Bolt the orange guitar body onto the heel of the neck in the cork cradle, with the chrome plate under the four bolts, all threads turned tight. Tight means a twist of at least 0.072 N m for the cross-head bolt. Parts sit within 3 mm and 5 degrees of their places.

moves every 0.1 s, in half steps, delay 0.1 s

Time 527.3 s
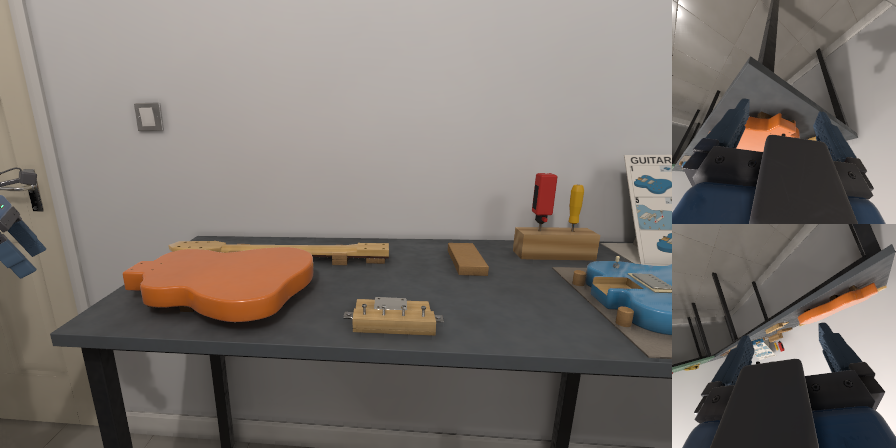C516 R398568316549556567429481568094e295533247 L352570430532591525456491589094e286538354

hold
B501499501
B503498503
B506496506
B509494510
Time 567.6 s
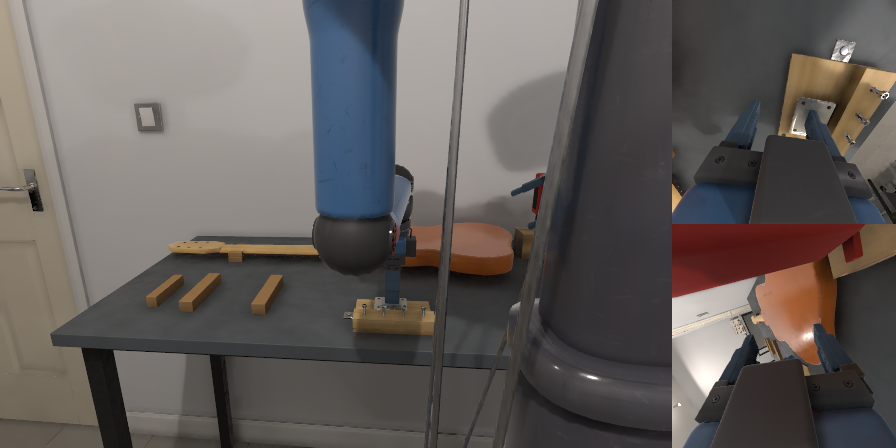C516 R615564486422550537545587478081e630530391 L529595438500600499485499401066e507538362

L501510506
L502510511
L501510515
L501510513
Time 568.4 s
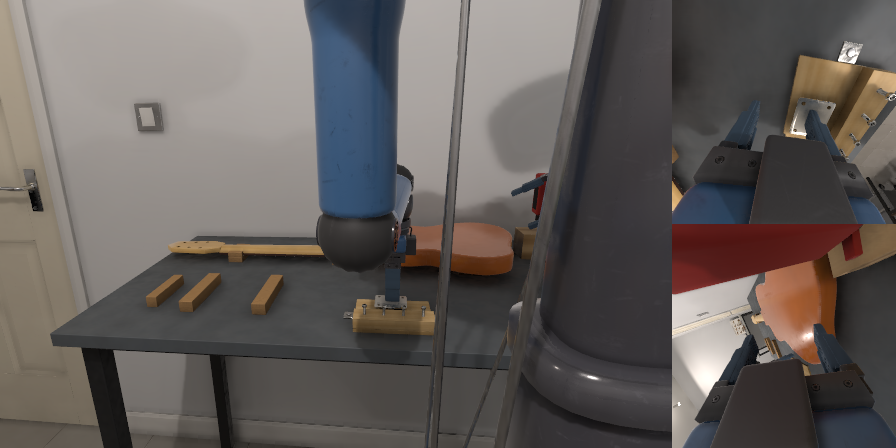C516 R615564486422550537545587478081e630530391 L530595441500600498485498401066e507538365

L502474492507500497500
L504466480509500498500
L504462472511498496500
L503462468513496495500
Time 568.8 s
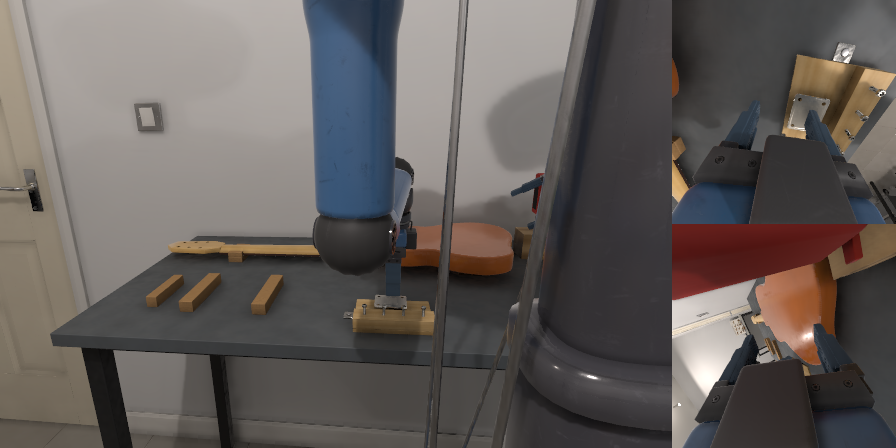C516 R615564487422550537545587478081e630530391 L530590438501600504486504401066e505538358

L505466468513496495500
L505476477509498496500
L503484486507498497500
L501492494
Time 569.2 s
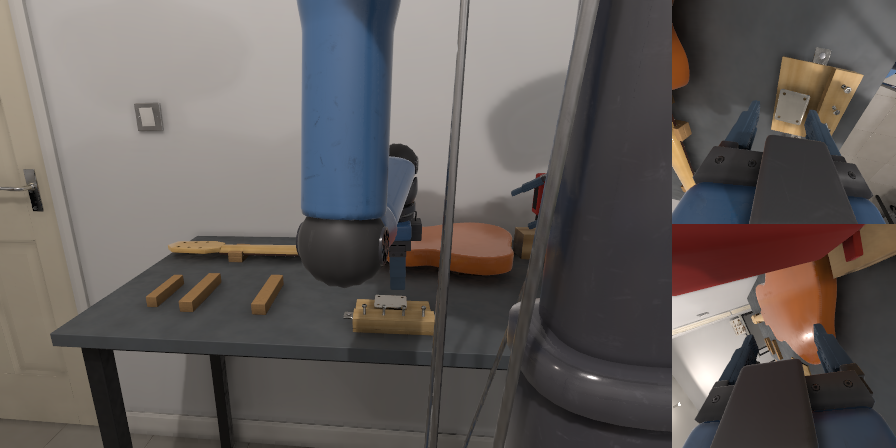C516 R615564487422550537545587478081e630530391 L531583432505599512488513402066e502537350

L500498498500500500500
hold
hold
hold
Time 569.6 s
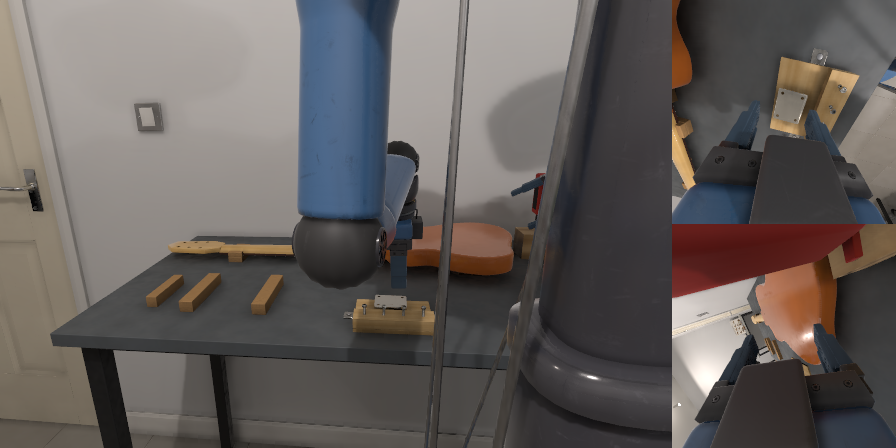C516 R615564487422550537545587478081e630530391 L531583432505599513489514402066e502536349

L496508499498500502500
L494516499493502503497
L491528496487504503500
L489538495485504505500
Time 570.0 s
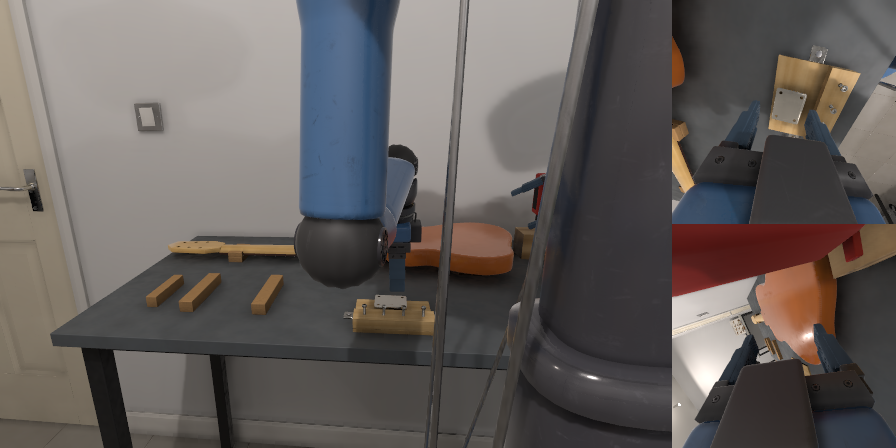C516 R615564487422550537545587478081e630530391 L530586431503600508487508401066e503537351

L489540495487504503500
L492536498489504502500
L496528499
L498522500
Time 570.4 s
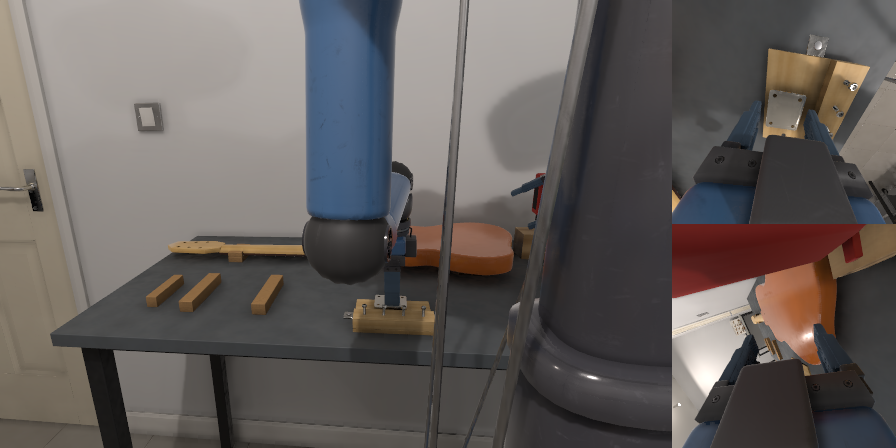C516 R615564487422550537545587478081e630530391 L528594431502600500484500401063e504537354

L498516498
L500512498
hold
hold
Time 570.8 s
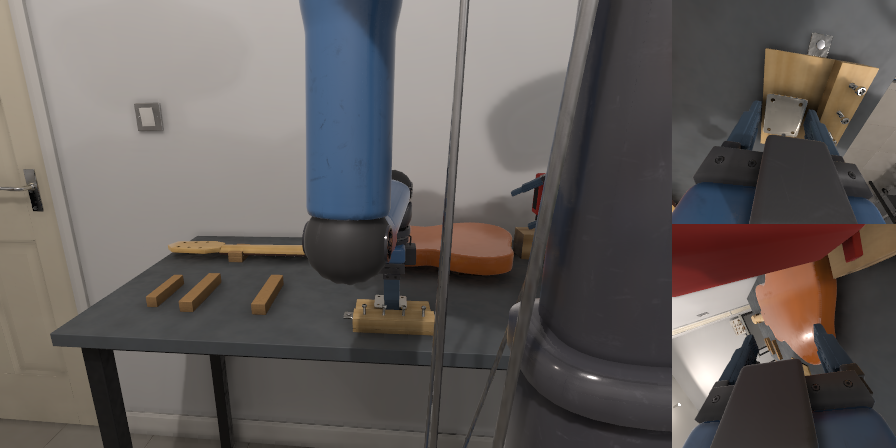C516 R615564487422550537545587478081e630530391 L528597431502600500484500401063e504537354

L500498502500500502460
L498500500500500502460
L500500500500500500460
hold
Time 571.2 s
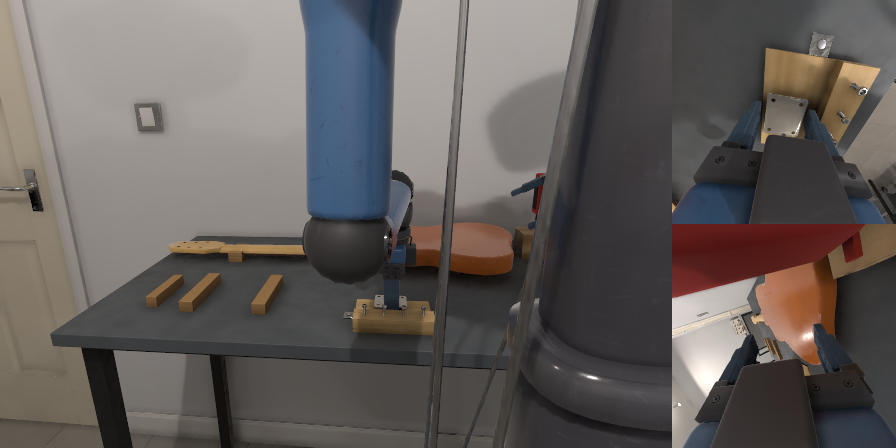C516 R615564487422550537545587478081e630530391 L528597431501600500484500401054e504537354

L500498500500500500460
L500498500500500500490
L500500500500500500490
L500500500500500500490
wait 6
L500494500
L500488502
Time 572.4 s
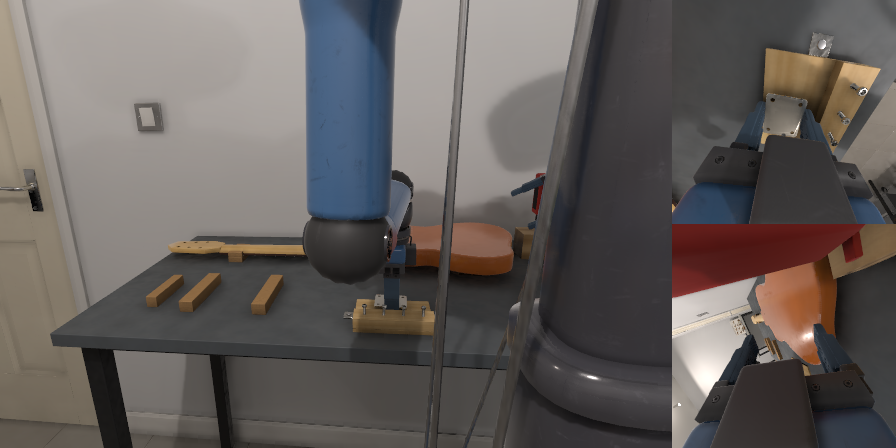C516 R615564487422550537545587478081e630530391 L528597431501600500484500401051e504537354

L500476508
L500466518
L499454533
L500444545
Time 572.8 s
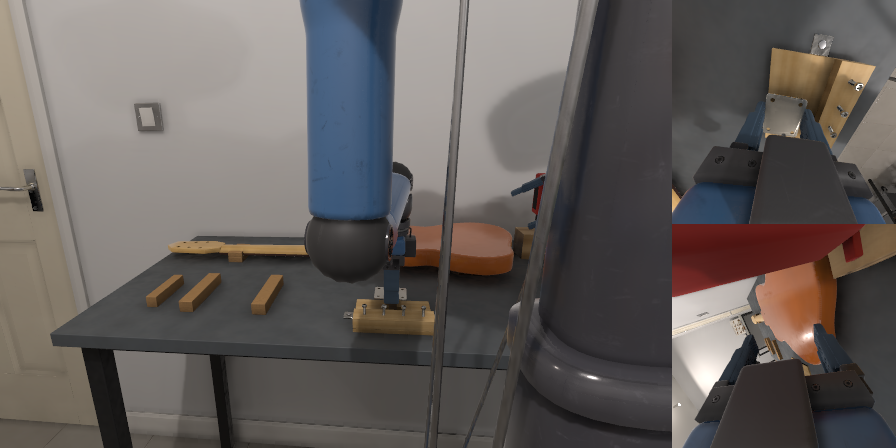C516 R615564487422550537545587478081e630530391 L528591434501600500484500401051e506538358

L501442560
L499444571
L498456582500498500500
L499468588
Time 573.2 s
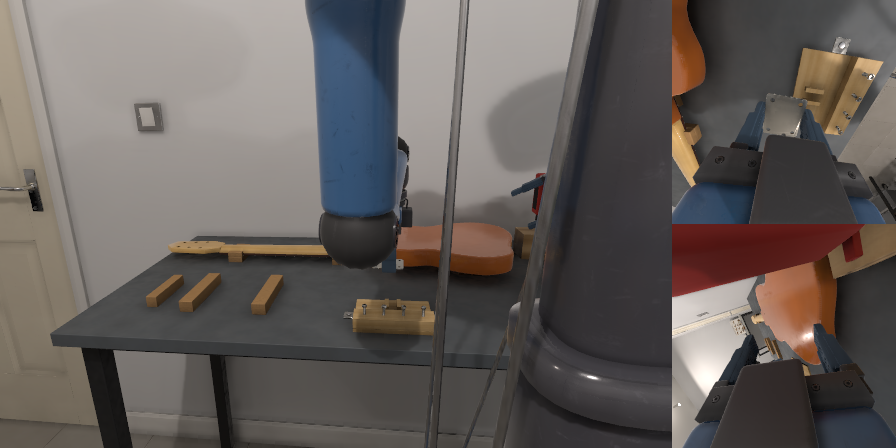C516 R615564487422550537545587478081e630530391 L528579448501600500485500401051e510538375

L498480592
L499490596502498502500
L499496598
L499496598502498500500
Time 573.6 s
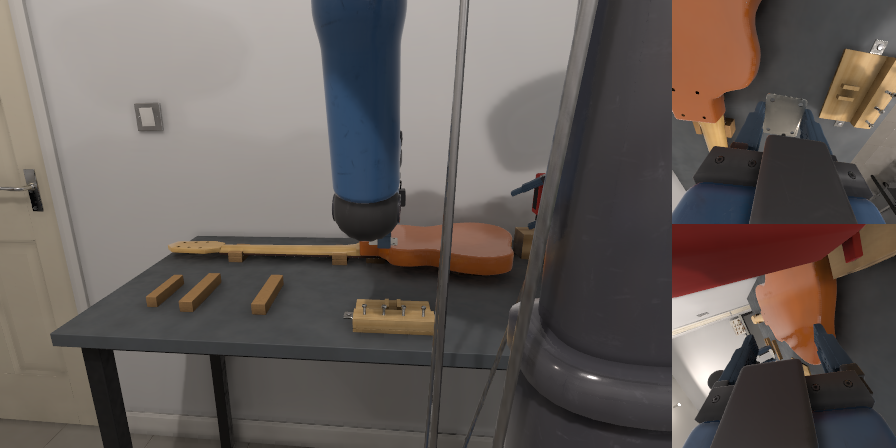C516 R615564487422550537545587478081e630530391 L528575468500600499486500401051e513534395

L499496598502496500500
L499498598
L499500590
L499500578502498500500
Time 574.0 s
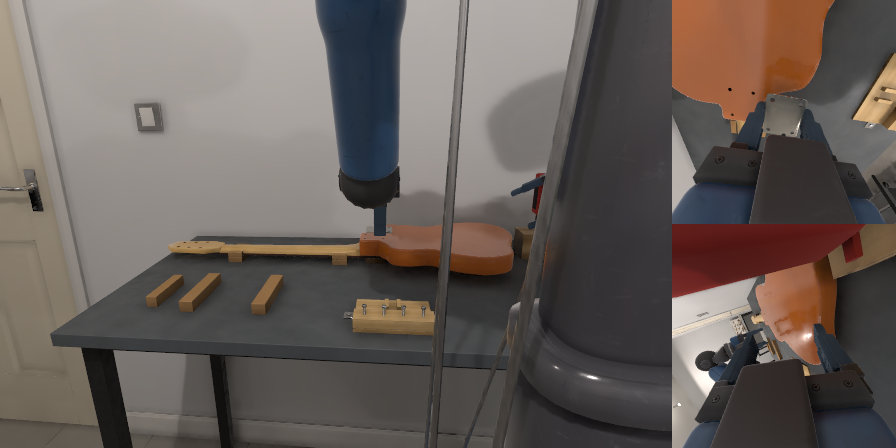C516 R615564487422550537545587478081e630530391 L528575490500600500488500401051e515525414

L499502559
L501502541
L501502523
L502502511
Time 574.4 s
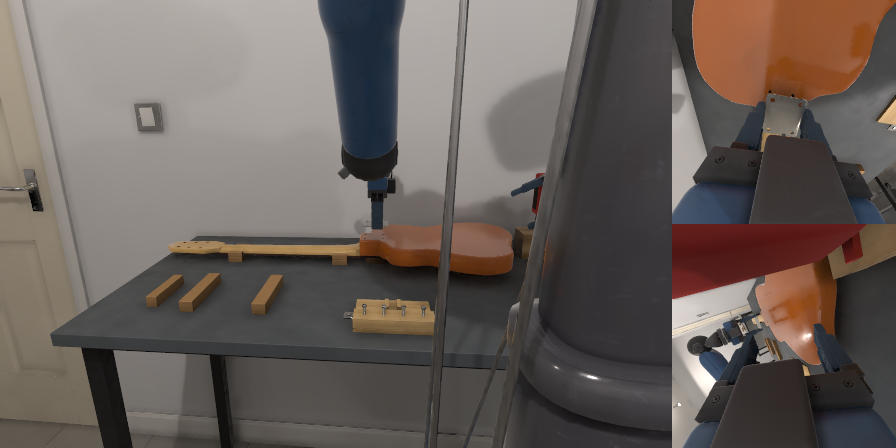C516 R615564487422550537545587478081e630530391 L528576502500600500489500401051e516518423

hold
hold
hold
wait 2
L498502500
